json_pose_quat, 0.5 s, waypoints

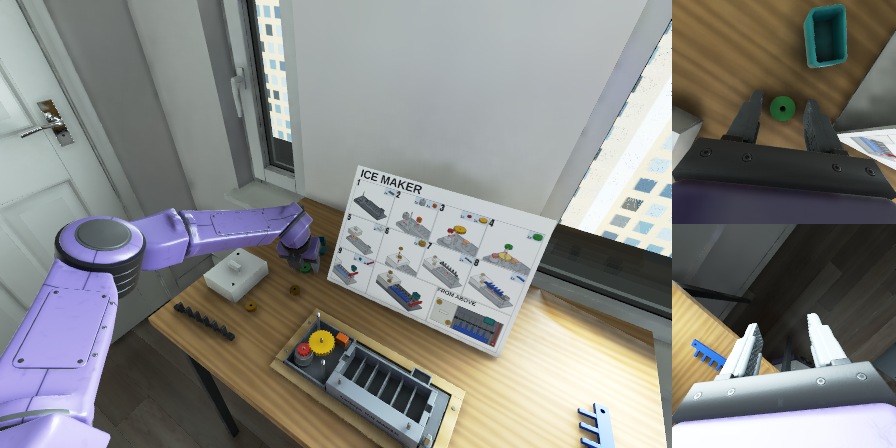R 309 -549 232, 23 -29 -93, -78 -62 0, 56. L 663 309 19, 34 5 -94, 14 -99 0, 50. Base. Camera 131 29 640, 73 27 -63, 34 -94 0
{"right": {"position": [0.309, -0.549, 0.232], "rotation": [0.084, 0.884, -0.427, 0.172], "gripper": 0.056}, "left": {"position": [0.663, 0.309, 0.019], "rotation": [0.013, -0.982, -0.070, -0.172], "gripper": 0.050}, "base": [0.000, 0.000, 0.000]}

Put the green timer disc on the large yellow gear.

{"left": {"position": [0.663, 0.309, 0.018], "rotation": [0.013, -0.982, -0.069, -0.173], "gripper": 0.011}, "base": [0.000, 0.000, -0.001]}
